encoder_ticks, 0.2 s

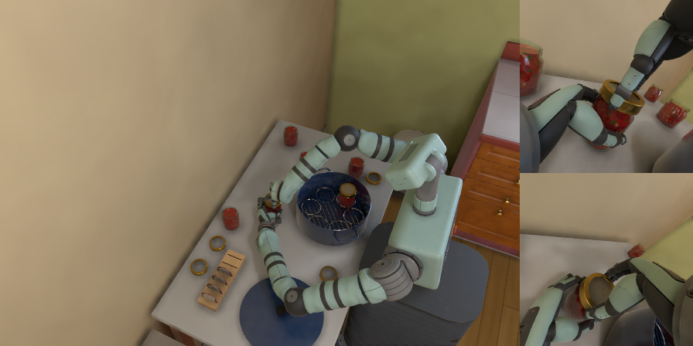R joints 123 15 -121 70 125 -92 164, 584 -21 934, 10 3 -99, 49 -87 3, 58, tips 13 3 105, 17 74 106, 3 73 106. L joints 60 38 -61 77 137 -18 10, 583 -21 882, -19 -93 -32, -98 20 0, 59, tips 12 -5 104, 18 -76 105, 3 -78 105. Torso joints 217. Base. Camera 105 937 2345, 32 -57 -76, -90 -44 -4
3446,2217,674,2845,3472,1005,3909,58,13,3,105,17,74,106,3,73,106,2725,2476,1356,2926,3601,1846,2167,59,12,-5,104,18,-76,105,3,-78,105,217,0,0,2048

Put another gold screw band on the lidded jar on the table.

3447,2220,675,2852,3465,1010,3905,45,13,3,105,17,74,106,3,73,106,2725,2475,1355,2927,3600,1849,2166,44,13,-31,101,17,-58,105,4,-69,104,217,0,0,2048
